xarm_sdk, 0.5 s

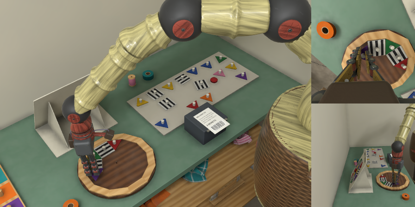R 627 382 63, 0 0 -100, 61 -79 0, 11. Camera -24 866 1066, 44 -58 -68, -82 -57 -5
arm.set_servo_cartesian([626.9, 382.4, 62.8, -180.0, 0.1, 37.8])
arm.set_gripper_position(69)

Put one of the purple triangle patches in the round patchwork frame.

arm.set_servo_cartesian([631.5, 384.1, 42.2, -180.0, 0.0, 37.8])
arm.set_gripper_position(48)
